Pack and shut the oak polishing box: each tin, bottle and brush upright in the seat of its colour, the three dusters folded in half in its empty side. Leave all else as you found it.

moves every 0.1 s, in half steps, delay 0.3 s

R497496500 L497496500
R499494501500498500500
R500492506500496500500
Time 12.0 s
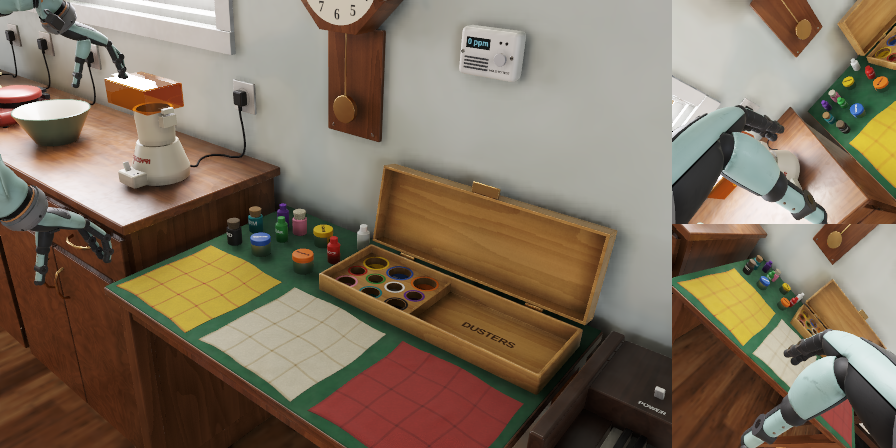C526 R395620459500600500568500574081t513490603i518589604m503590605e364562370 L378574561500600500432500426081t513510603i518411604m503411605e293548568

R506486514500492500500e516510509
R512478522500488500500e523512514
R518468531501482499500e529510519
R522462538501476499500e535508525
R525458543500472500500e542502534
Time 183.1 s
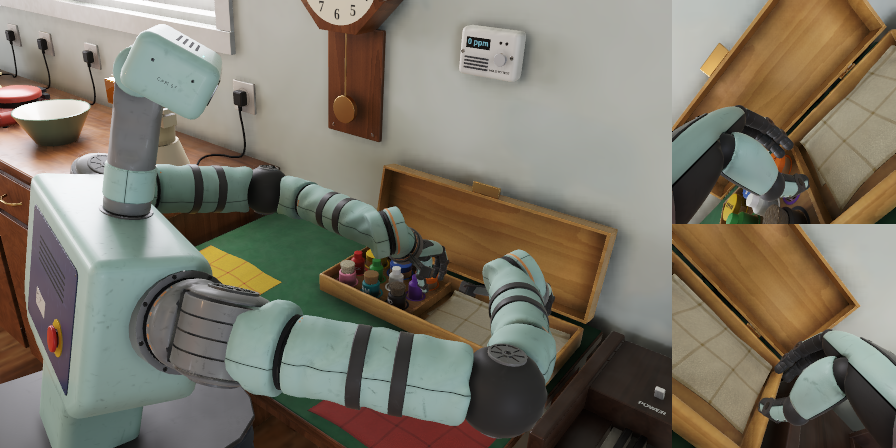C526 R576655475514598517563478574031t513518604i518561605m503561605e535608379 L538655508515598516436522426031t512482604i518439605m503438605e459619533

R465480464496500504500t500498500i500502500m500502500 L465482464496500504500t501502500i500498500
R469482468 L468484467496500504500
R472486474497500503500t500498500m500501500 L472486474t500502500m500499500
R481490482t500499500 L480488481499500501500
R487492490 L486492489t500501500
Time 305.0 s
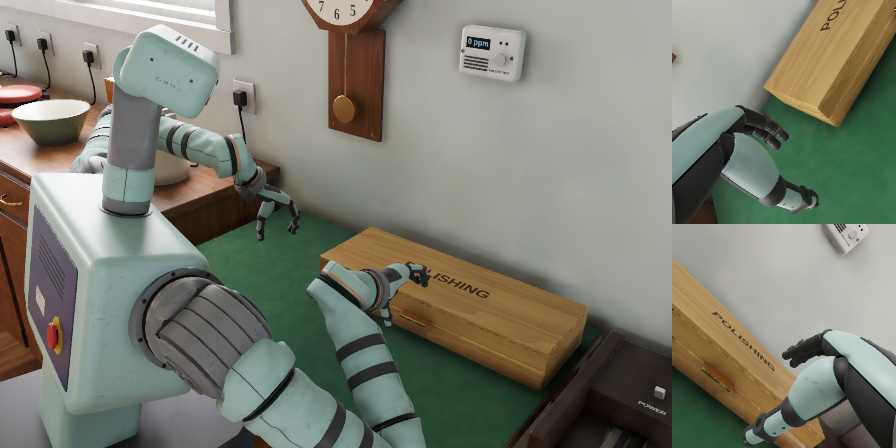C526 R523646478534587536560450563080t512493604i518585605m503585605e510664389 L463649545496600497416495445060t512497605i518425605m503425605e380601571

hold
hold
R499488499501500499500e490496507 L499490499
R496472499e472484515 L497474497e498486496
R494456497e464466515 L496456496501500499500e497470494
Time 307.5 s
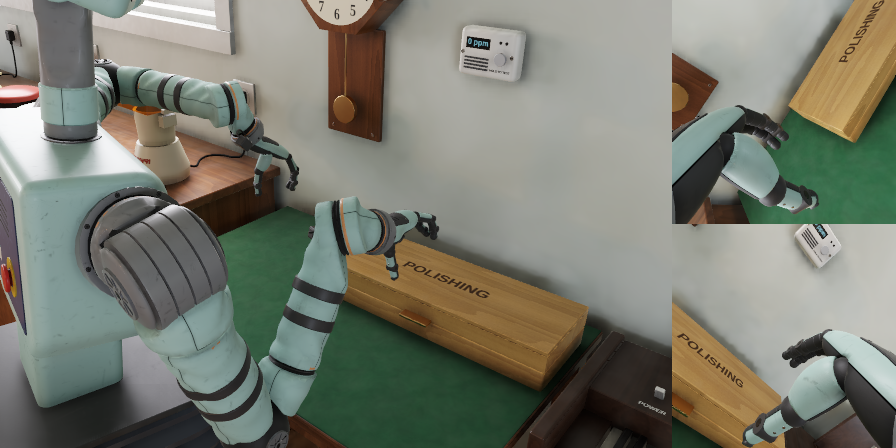C526 R524622475534588533562452562080t512493604i518585605m503585605e467651410 L463624545496600497416495445060t512497605i518425605m503425605e377577566

hold
hold
hold
hold
hold
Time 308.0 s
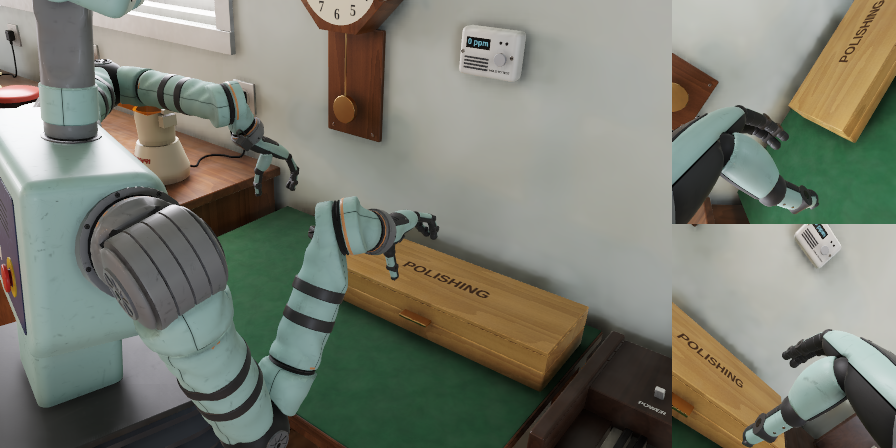C526 R524622475534588533562452562080t512493604i518585605m503585605e467651410 L463624546496600497416495445060t512497605i518425605m503425605e377577566

hold
hold
hold
hold
hold
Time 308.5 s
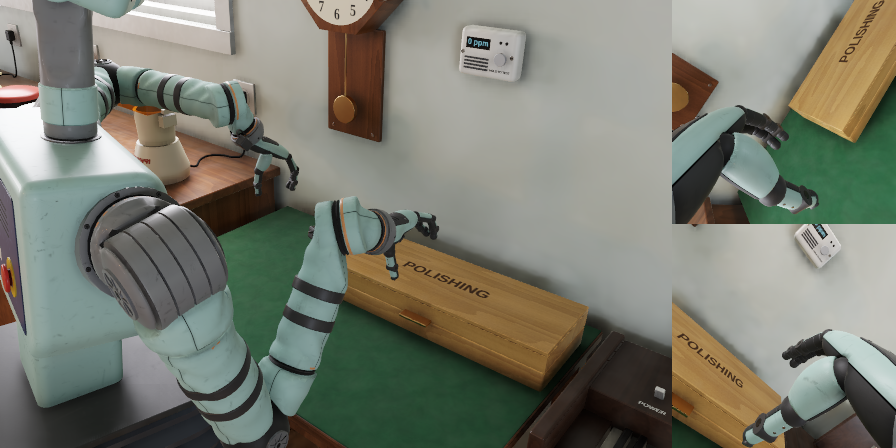C526 R524622475534588533562452562080t512493604i518585605m503585605e467651410 L463624545496600497416495445060t512497605i518425605m503425605e377577566

done
